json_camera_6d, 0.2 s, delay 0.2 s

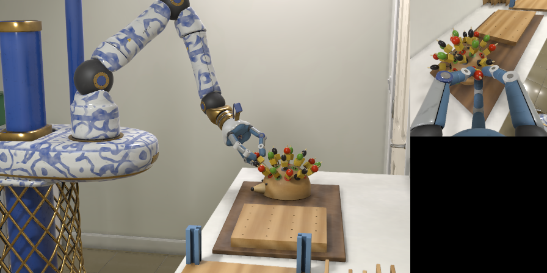R 141 55 1700, 47 61 -64, -79 61 1, 15, tips 0 -16 147, 13 7 146, -13 7 147. Base. Camera 503, -1 -98 -20
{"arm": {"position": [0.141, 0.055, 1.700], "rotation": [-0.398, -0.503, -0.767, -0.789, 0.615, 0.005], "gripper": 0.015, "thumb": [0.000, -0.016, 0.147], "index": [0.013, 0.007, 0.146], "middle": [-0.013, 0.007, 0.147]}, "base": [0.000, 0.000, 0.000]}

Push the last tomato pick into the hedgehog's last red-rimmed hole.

{"arm": {"position": [0.148, 0.062, 1.697], "rotation": [-0.398, -0.503, -0.767, -0.789, 0.615, 0.005], "gripper": 0.000, "thumb": [0.000, -0.010, 0.145], "index": [0.009, 0.005, 0.144], "middle": [-0.006, 0.002, 0.143]}, "base": [0.000, 0.000, 0.000]}
